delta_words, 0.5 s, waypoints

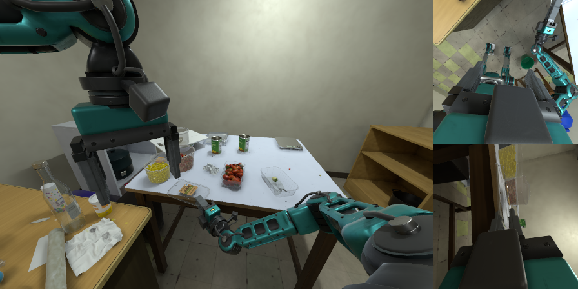R -75 473 461, -56 2 83, -1 -100 2, 17. L -120 149 191, 0 100 0, 82 0 57, 94. Camera 481, 0 41 91, 100 0 0

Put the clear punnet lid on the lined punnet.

R up 13 tipnear 1 tipright 1 close 5 L right 0
